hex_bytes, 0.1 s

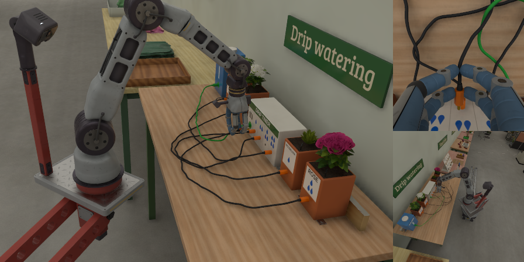R 176 682 1291, 8 100 3, -28 -1 96, 0, tips 18 -6 147, 18 10 147, -18 13 146, -18 -11 145. Base. Camera 777, 2 47 88, 100 -4 0

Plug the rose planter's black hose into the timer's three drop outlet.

7A778D85580980B800FFF800800800800800800800800800800800800800800800
